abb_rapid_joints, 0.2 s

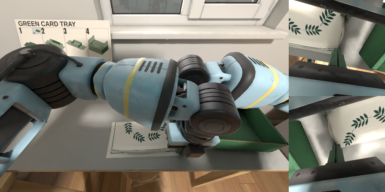R joints 122 33 -82 114 89 -95 -100, 464 -109 793, 0 2 -100, 0 100 2, 2. L joints 133 -6 -93 101 96 -86 106, 361 -111 793, 1 3 -100, 0 -100 -3, 2. Torso joints 252. Base. Head 0 46. Camera 240 0 1153, 70 0 -72, 0 -100 0
T_ROB_R: MoveAbsJ [121.5,33.0,-82.2,113.7,88.8,-95.4,-99.7], vmax, fine, tool0;
T_ROB_R: g_MoveTo 1.6;
T_ROB_L: MoveAbsJ [133.2,-6.3,-93.3,100.5,95.6,-86.4,106.4], vmax, fine, tool0;
T_ROB_L: g_MoveTo 1.6;
Set_torso [252.1];
Set_base [0.0,0.0,0.0];
Set_head [-0.1,45.8];

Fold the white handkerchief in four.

T_ROB_R: MoveAbsJ [121.8,33.0,-82.1,113.8,89.0,-95.9,-99.6], vmax, fine, tool0;
T_ROB_R: g_MoveTo 0.0;
T_ROB_L: MoveAbsJ [133.2,-6.0,-93.1,100.6,95.6,-86.4,106.3], vmax, fine, tool0;
T_ROB_L: g_MoveTo 0.0;
Set_base [0.0,-0.1,0.0];
